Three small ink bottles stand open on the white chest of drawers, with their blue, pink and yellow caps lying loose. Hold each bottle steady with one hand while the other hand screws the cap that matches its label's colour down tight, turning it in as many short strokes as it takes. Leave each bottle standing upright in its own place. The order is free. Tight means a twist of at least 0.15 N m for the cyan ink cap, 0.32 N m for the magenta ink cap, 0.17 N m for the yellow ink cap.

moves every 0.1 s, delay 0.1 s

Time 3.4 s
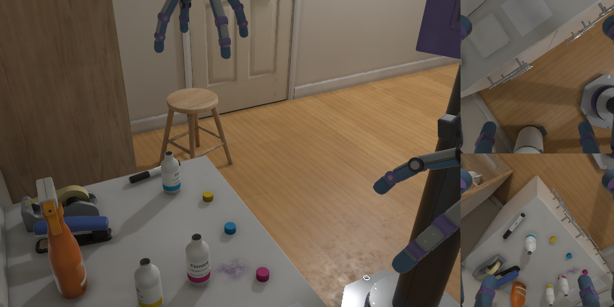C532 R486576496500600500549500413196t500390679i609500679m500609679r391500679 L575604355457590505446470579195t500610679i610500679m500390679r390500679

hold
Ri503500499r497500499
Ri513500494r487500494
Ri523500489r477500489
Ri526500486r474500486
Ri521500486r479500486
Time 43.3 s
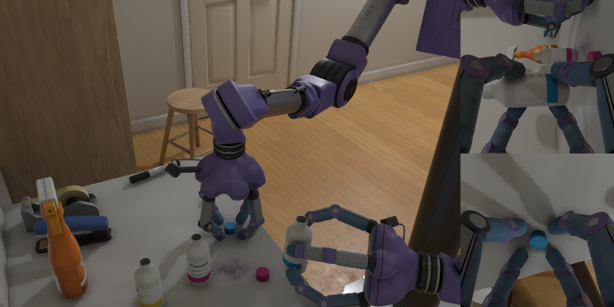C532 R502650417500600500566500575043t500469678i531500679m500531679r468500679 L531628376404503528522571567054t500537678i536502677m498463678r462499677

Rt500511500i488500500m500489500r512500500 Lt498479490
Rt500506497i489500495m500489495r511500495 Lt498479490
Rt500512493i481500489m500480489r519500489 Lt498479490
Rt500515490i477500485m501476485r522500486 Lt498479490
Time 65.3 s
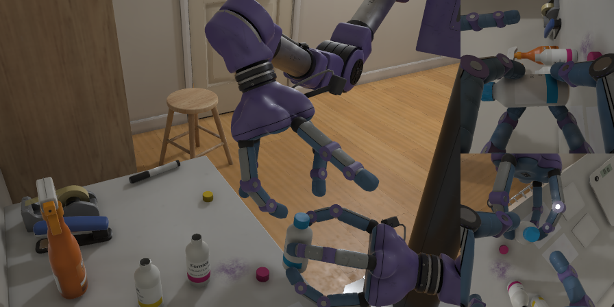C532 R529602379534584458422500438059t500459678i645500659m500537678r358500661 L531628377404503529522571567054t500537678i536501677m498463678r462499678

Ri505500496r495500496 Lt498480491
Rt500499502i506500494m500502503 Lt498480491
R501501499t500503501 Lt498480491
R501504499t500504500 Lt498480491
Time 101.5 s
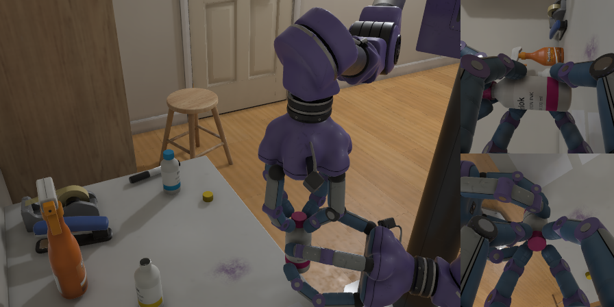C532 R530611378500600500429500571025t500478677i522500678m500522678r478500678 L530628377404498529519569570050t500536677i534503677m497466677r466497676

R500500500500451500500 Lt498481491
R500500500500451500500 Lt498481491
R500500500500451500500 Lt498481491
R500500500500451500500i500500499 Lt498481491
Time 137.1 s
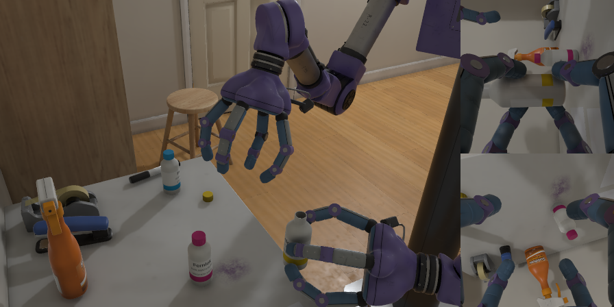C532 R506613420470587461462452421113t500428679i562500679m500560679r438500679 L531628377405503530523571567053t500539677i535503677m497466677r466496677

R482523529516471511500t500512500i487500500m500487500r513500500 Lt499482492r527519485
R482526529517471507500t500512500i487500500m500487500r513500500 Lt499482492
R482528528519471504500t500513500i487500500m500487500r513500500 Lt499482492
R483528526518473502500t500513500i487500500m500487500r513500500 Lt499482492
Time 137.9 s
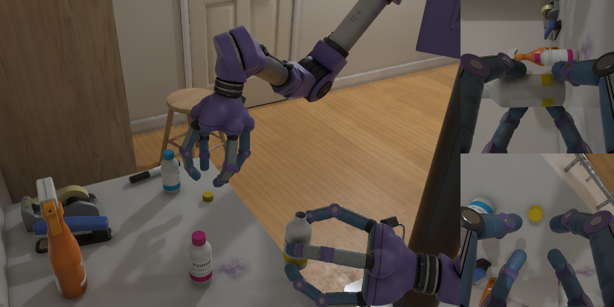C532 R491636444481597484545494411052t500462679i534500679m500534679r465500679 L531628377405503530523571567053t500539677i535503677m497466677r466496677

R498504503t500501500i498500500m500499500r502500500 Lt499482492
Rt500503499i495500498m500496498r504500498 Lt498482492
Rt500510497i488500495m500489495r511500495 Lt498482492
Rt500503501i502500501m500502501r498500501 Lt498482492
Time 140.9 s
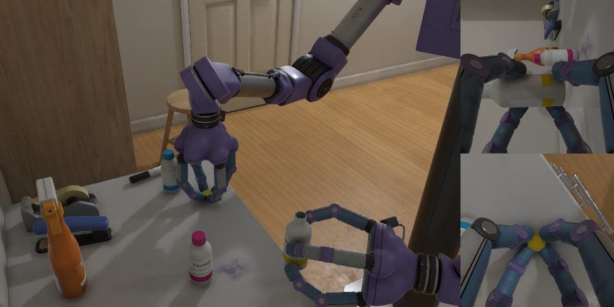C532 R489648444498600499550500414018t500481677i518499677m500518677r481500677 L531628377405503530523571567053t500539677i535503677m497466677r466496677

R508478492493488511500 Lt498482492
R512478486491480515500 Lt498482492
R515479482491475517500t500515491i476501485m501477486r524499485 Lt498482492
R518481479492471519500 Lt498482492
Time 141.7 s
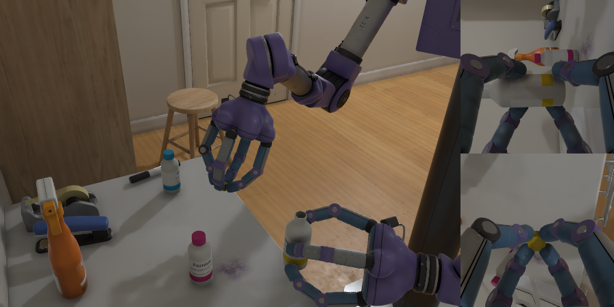C532 R500630429466588467590521463018t500481677i518499677m500518677r481500677 L531628377405503530523571567053t500539677i535503677m497466677r466496677

R520479472509467513500i477502486r523499486 Lt498482492
R520478471511467512500 L500500499t498482492
R520477471511466511500 Lt498482492
R520477471512466511500 Lt498482492
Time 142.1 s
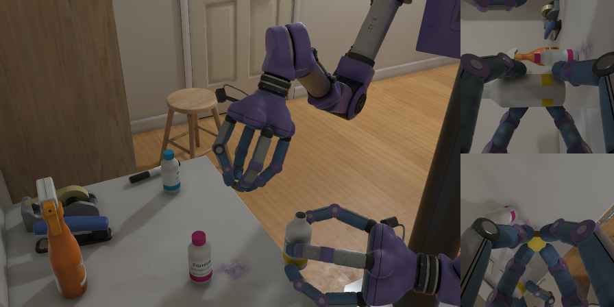C532 R508621416467586462591540513018t500481677i518499677m500518677r481500677 L531628377405503530523571567053t500539677i535503677m497466677r466496677

R520478471512466511500 Lt498482492
R520478471511466511500 Lt498482492
R520477471511465511500 Lt498482492
R520477470512465510500 Lt498482492
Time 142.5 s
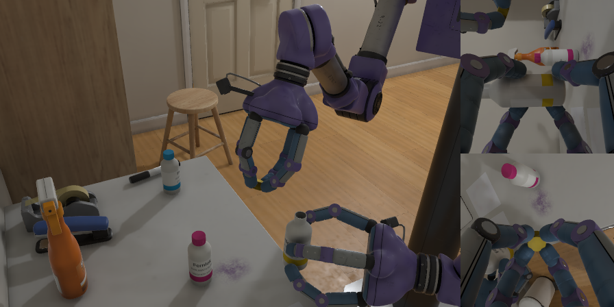C532 R516613405472588462569546556018t500481677i518500677m500518677r481500677 L531628377405503530523571567053t500539677i535503677m497466677r466496677

R519478470513466508500 Lt498482492
R518478471514466506500 Lt498482492
R518478472515466505500 Lt498482492
R518479474514468503500 Lt498482492
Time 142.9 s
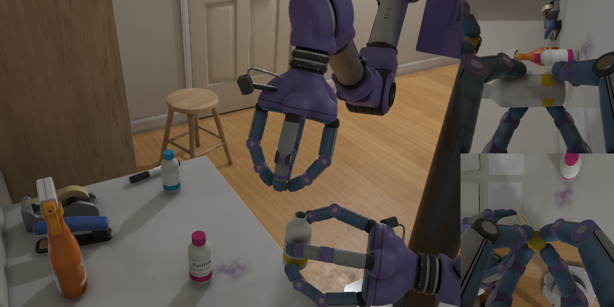C532 R524604393480592467524538589018t500481677i518500677m500518677r481500677 L531628377405503530523571567053t500539677i535503677m497466677r466496677

R516481476513470501500 Lt498482492
R512485480511476501500 Lt498482492
R509489485507482501500 Lt498482492
R506494492504490500500 Lt498482492
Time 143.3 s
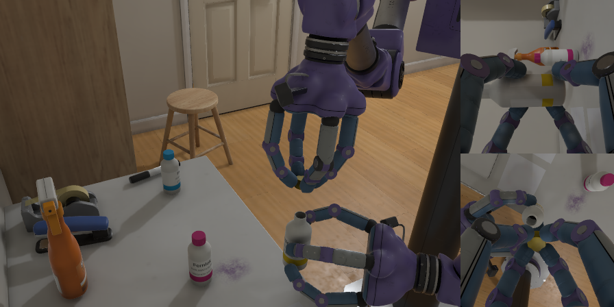C532 R531596383489597479482519597018t500481677i518499677m500518677r481500677 L531628377405503530523571567053t500539677i535503677m497466677r466496677

Lt498482492
Lt498482492
R500500500499500500500 Lt498482492
Lt498482492
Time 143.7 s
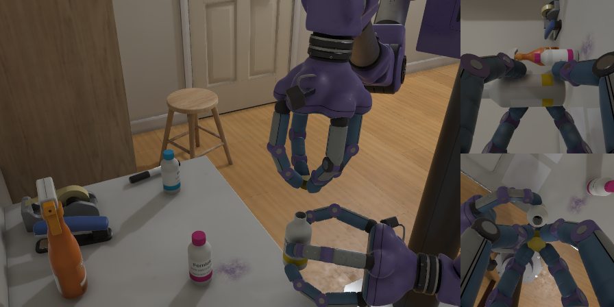C532 R532594381490598482473515595018t500481677i518500677m500518677r481500677 L531628377405503530523571567053t500539677i535503677m497466677r466496677

Rt500514492m502478486r524499485 Lt498482492
Lt498482492
R499505499501500499500 Lt498482492
R497510497502500499500 Lt498482492
R496516496502500499500 Lt498482492
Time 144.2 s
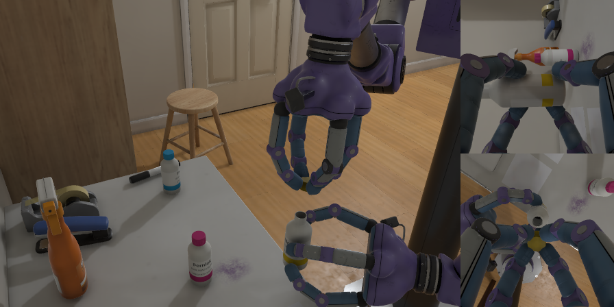C532 R532595381491598482473515595018t500481677i518499677m500518677r481500677 L531628377405503530523571567053t500539677i535503677m497466677r466496677

R497520496502500499500 Lt498482492
R499519497 Lt498482492
R499514498 Lt498482492
R500509499 Lt498482492
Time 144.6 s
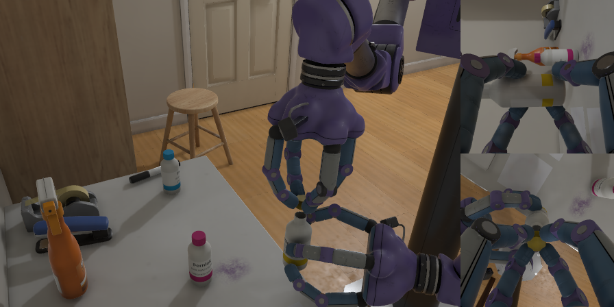C532 R531603379492599485473513596018t500481677i518499677m500518677r481500677 L531628377405503530523571567053t500539677i535503677m497466677r466496677

R500507500500500500500 Lt498482492
R500505499 Lt498482492
R499502498 Lt498482492
R498501498 Lt498482492
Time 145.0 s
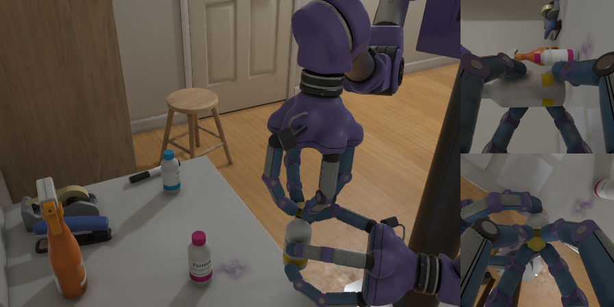C532 R531606379493599485473513596018t500481677i518499677m500518677r481500677 L531628377405503530523571567053t500539677i535503677m497466677r466496677

R498502498 Lt498482492
R499502497503500498500 Lt498482492
R499502497508500496500 Lt498482492
R499502497510500495500 Lt498482492
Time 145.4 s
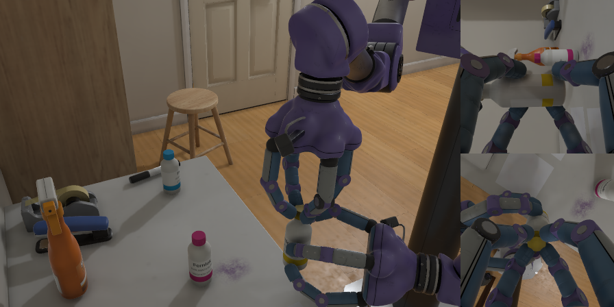C532 R530607378494599488473510596018t500481677i518499677m500518677r481500677 L531628377405503530523571567053t500539677i535503677m497466677r466496677

R499502498510500495500 Lt498482492
R499501499507500497500 Lt498482492
R500501500 Lt498482492
Lt498482492
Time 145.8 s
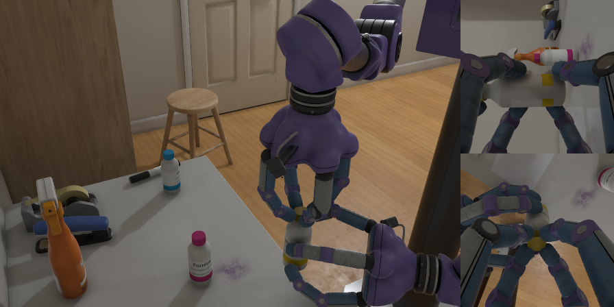C532 R530608378500600501474499596018t500481677i518499677m500518677r481499677 L531628377405503530523571567053t500539677i536503677m497466677r466496677

Lt498482492
R500501500500501500500 Lt498482492
R500501500500516500500 Lt498482492
R500501500500535500500 Lt498482492
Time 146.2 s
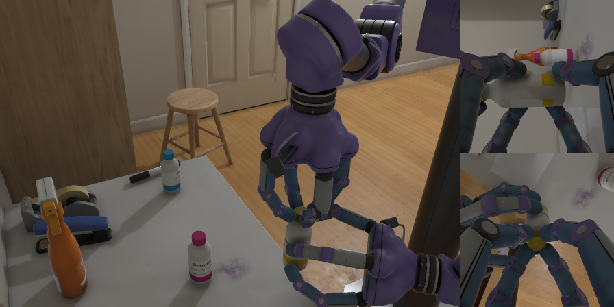C532 R530608378500600500477500597018t500481677i518499677m500518677r481500677 L531628377405503530523571566053t500539677i535503677m497466677r466496677

R500501501500546500500 Lt498482492
R500501501500549500500 Lt498482492
R500501500500549500500 Lt498482492
R500501500500549500500 Lt498482492
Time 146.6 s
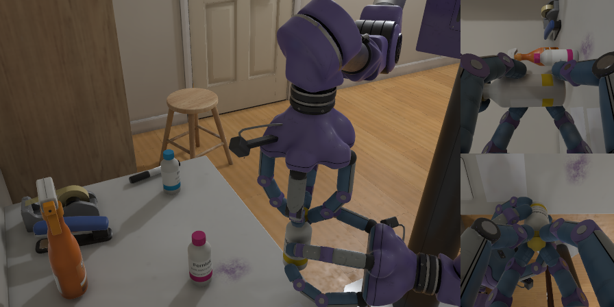C532 R530608378500600500542500591018t500481677i518499677m500518677r481500677 L531628377405503530523571566053t500539677i535503677m497466677r466496677

R500501500500549500500 Lt498482492
R500501500500549500500 Lt498482492
R500501500501549500500 Lt498482492
R500501501501549500500 Lt498482492
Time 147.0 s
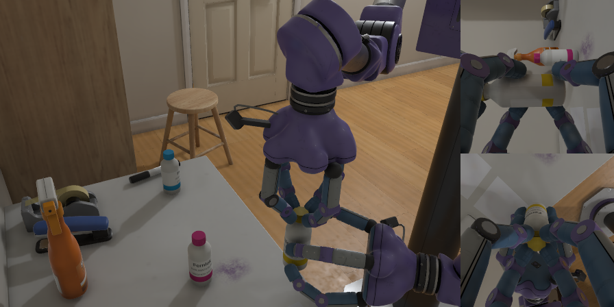C532 R530608378500600500592500539018t500481677i518499677m500518677r481500677 L531628377405503530523571567053t500539677i535503677m497466677r466496677

R500501501500549500500 Lt498482492
R500501500500548500500 Lt498482492
R500501500500548500500i477503486m502478487r524498485 Lt498482492
R500501500500549500500 Lt498482492m518522488
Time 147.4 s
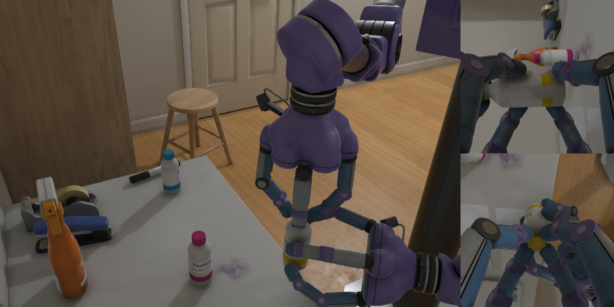C532 R530608378500600500595500469018t500481677i518499677m500518677r481500677 L531628377405503530523571566053t500539677i535503677m497466677r466496677

R500501501500549500500 Lt498482492
R500501500500549499500 Lt498482492
R500501500500549499500 Lt498482492
R499500501501549500500 Lt498482492
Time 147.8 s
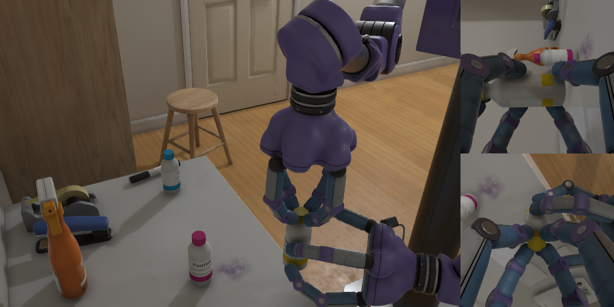C532 R530608378500600500550500413018t500481677i518499677m500518677r481500677 L531628377405503530523571566053t500539677i536504677m497466677r466496677

R500501501501548500500 Lt498482492
R500501500500548500500 Lt498482492
R500501500500549500500 Lt498482492r526519486
R500501500500549500500 Lt498482492
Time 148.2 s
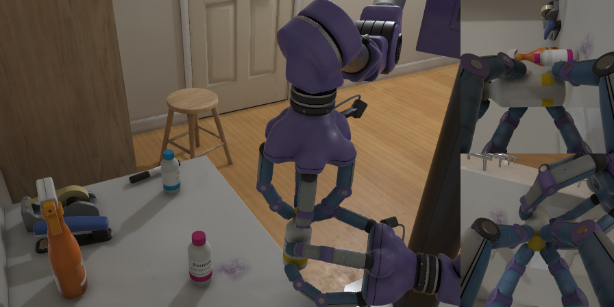C532 R530608378500600500480500402018t500481677i519499677m500518677r481500677 L531628377405503530523571566053t500539677i536504677m497466677r466496677

R500501500500549500500 Lt498482492
R500501501500549500500 Lt498482492
R500500501500549500500 Lt498482492
R500501501500548500500 Lt498482492
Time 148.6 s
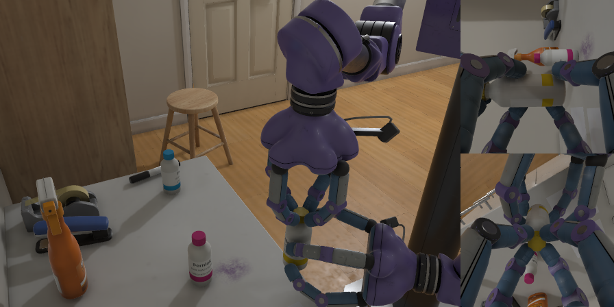C532 R530608378500600500426500433018t500481677i519499677m500518677r481500677 L531628377405503530523571566053t500539677i536504677m497466677r466496677

R500501500500548499500 Lt498482492
R500501500500549499500 Lt498482492
R500500500501549500500 Lt498482492
R500500501501549500500 Lt498482492
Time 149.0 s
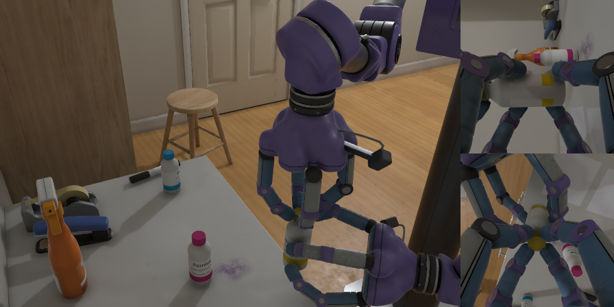C532 R530608378500600500400500508018t500481677i519499677m500518677r481500677 L531628377405503530523571566053t500539677i536504677m497466677r466496677

R500501500500549500500 Lt498482492
R500501500500548500500 Lt498482492
R500500500500536500500 Lt498482492
R500500500500517500500 Lt498482492
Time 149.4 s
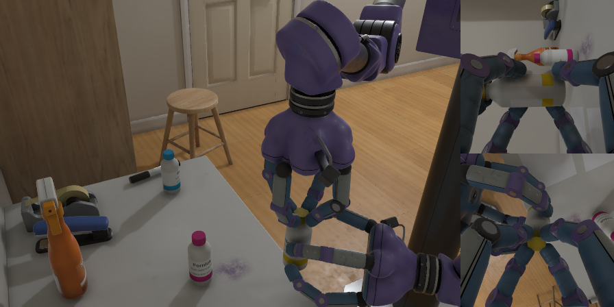C532 R530608378500600500429500570018t500481677i518499677m500518677r481500677 L531628377405503530523571566053t500539677i536504677m497466677r466496677

Lt498482492
Lt498482492
Rt500513493m502479488r523497486 Lt498482492
Rt500507497i489502494m501490495r511499494 Lt498482492
Rt500499500i500500501m500501500r500501500 Lt498482492
Rt500498500i502500500m500502500r498500500 Lt498482492
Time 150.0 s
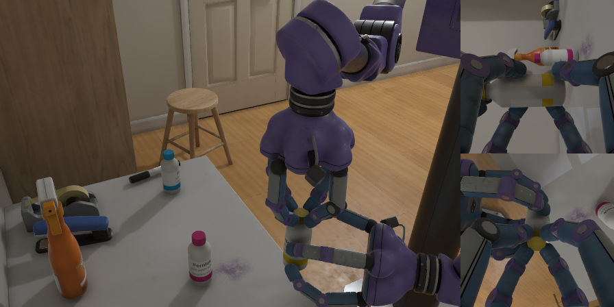C532 R530608378500600500435500576019t500480678i519499678m500518677r481499677 L531628377405503530523571566053t500539677i536503677m497466677r466496677

Rt500497500i503500500m500503500r497500500 Lt498482492
Rt500499499 Lt498482492
Lt498482492
Rr500500499 Lt498482492
Rr501500500 Lt498482492
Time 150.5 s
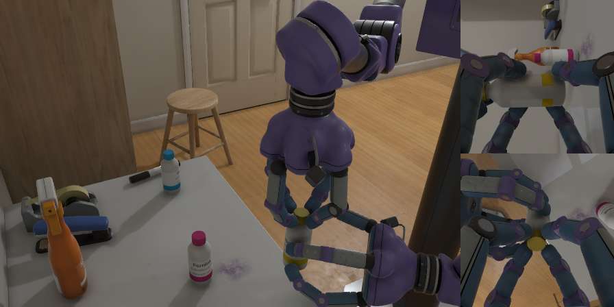C532 R530608378500600500435500576025t500477677i522499678m500522677r477499677 L531628377405503530523571567053t500539677i536503677m497466677r466496677

R500500500500487500500 Lt498482492
R500500500500468500500 Lt498482492
R500500500500455500500 Lt498482492
R500500500500451500500 Lt498482492
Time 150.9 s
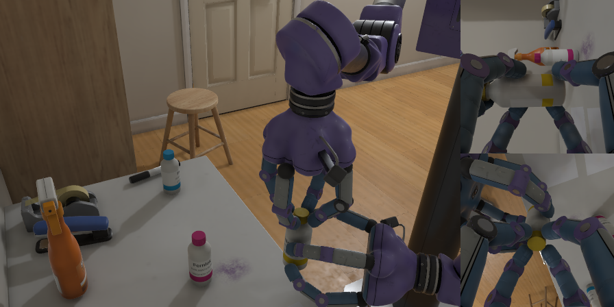C532 R530609378500600500415500553025t500477677i522499678m500522677r478499677 L531628377405503530523571567053t500539677i536503677m497466677r466496677

R500500500500451500500 Lt498482492
R500500500500451500500 Lt498482492
R500500500500451500500 Lt498482492
R500500500500451499500 Lt498482492
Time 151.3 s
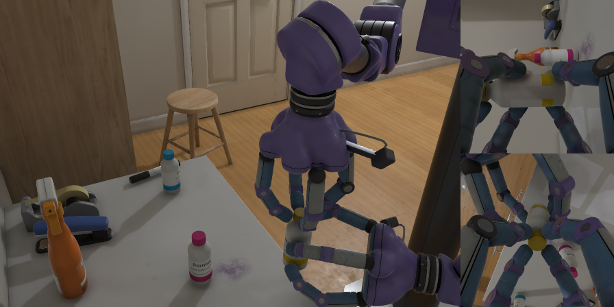C532 R530608378500600500400500491025t500477677i523499678m500522677r478499677 L531628377405503530523571567053t500539677i536503677m497466677r466496677

R500500500500452499500 Lt498482492
R500500500500452500500i499500499 Lt498482492
R500500500500451500500 Lt498482492
R500500500500451500500 Lt498482492
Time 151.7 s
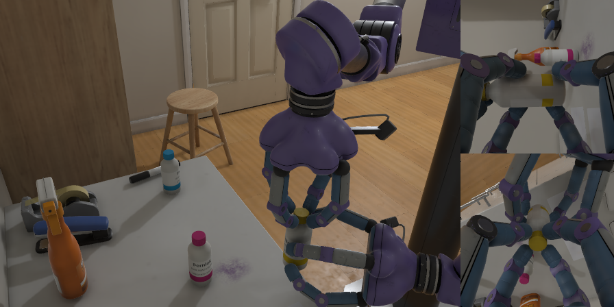C532 R530608378500600500438500422025t500477677i522500678m500522677r478499677 L531628377405503530523571567053t500539677i536503677m497466677r466496677

R500500500500451500500 Lt498482492
R500500500500451500500i499499500 Lt498482492
R500500500500451500500 Lt498482492
R500500500500451500500 Lt498482492
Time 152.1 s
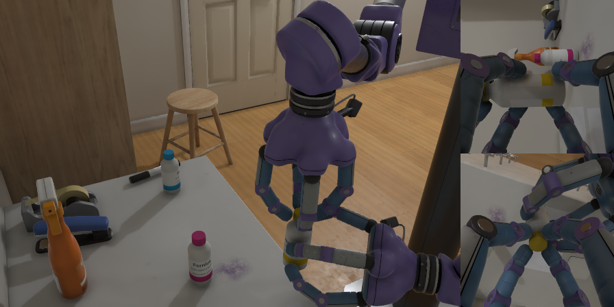C532 R530608378500600500506500400025t500477677i522500678m500522677r478499677 L531628377405503530523571567053t500539677i536503677m497466677r466496677

R500500500500451500500 Lt498482492
R500500500500451500500 Lt498482492
R500500500500451500500m501499499 Lt498482492
R500500500500451500500 Lt498482492
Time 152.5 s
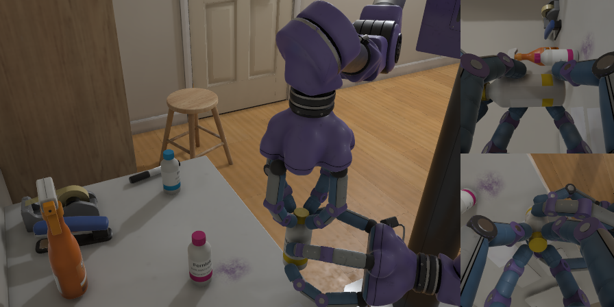C532 R530609378500600500571500430026t500477677i522499678m500522678r478499677 L531628377405503530523571567053t500539677i536503677m497466677r466496677

R500500500500451500500 Lt498482492
R500500500500452500500 Lt498482492
R500500500500452500500 Lt498482492
R500500500499451500500 Lt498482492
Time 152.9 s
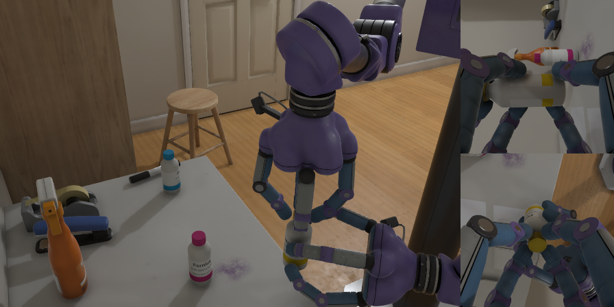C532 R530609378500600501600500494025t500477677i521499678m500522677r478499678 L531628377405503530523571567053t500539677i536503677m497466677r466496677

R500500500499451500500 Lt498482492
R500501501500451500500 Lt498482492
R500501500500451500500 Lt498482492
R500500500500454500500 Lt498482492
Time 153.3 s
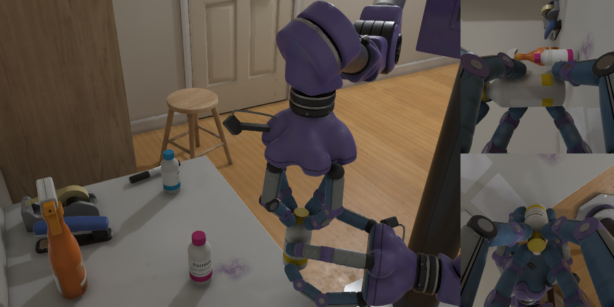C532 R530609378500600500578500563025t500477677i521499678m501522677r478499678 L531628377405503530523571567053t500539677i536503677m497466677r466496677

R500500500500471500500r500501499 Lt498482492
Lt498482492
R500500500 Lt498482492
Lt498482492
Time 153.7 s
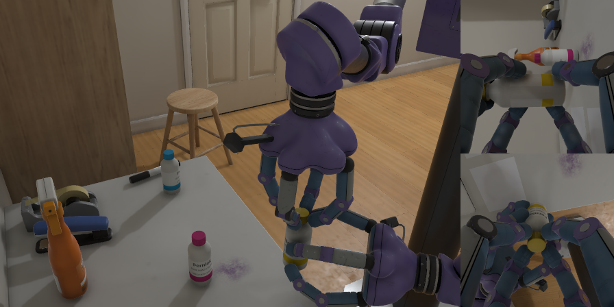C532 R530609378500600500552500586025t500477677i521499678m501522677r478499677 L531628377405503530523571567053t500539677i536503677m497466677r466496677

Rt500502501i498501501m499499502r501500502 Lt498482492
Lt498482492
Rt500502501i497501501r502500501 Lt498482492
Rt500499500i500501500m500501500r500501500 Lt498482492
Rt500506497i490500495m500490495r510500495 Lt498482492
Rt500513492i481500488m500480488r520500488 Lt498482492
R500500500500503500500t500516491i476500485m500476486r525500485 Lt498482492
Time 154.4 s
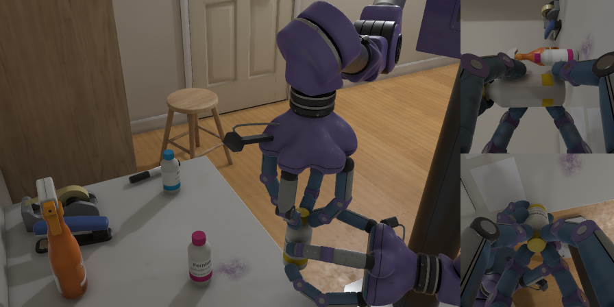C532 R530609378500600500552500585022t500479678i519500678m500520678r479500678 L531628377405503530523571567053t500539677i536503677m497466677r466496677

R500500500500520500500 Lt498482492
R500500500500538500500t500516490i476500484m500477485r525500484 Lt498482492
R500500500500547500500t500516491i476501485 Lt498483492
R500500500500549500500 Lt498483492
